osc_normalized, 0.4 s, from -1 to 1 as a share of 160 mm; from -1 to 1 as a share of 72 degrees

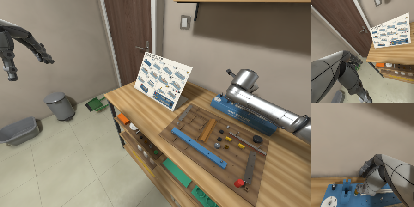R 760 -454 151, 41 -5 -91, 33 -92 20, 28, tips 15 29 134, 26 73 136, 7 73 135, -11 44 71. L 473 399 414, 0 0 -100, -100 0 0, 104, tips 9 10 133, 25 -112 135, 6 -113 135, -11 -113 131. Base. Camera 139 6 569, 76 5 -65, 6 -100 0

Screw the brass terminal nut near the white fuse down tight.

[0.007, -0.002, -0.066, -0.044, 0.080, 0.159, 0.53, 0.001, -0.019, 0.001, 0.000, -0.005, 0.000, 0.000, -0.023, 0.000, 0.000, 0.000, 0.000, 0.000, 0.000, 0.000, 0.000, 0.000, 0.000, -1.00, 0.000, 0.000, 0.000, 0.000, 0.000, 0.000, 0.000, 0.000, 0.000, 0.000, 0.000, 0.000, 0.000, 0.000, 0.000]
